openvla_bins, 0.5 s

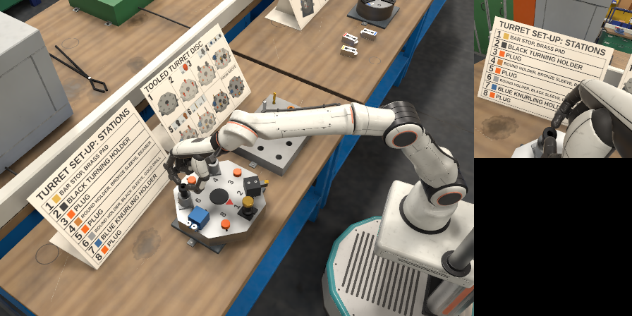R -159 85 1314, -21 82 53, -83 -43 34, 9, tips 25 44 155, 25 85 157, 9 64 89, -14 60 80, -31 60 73. Base. Camera 1223, -1 -62 -78

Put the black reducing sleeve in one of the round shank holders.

128 130 129 128 128 128 0 128 128 128 128 128 128 128 128 128 128 128 128 128 128 128 128 128 128
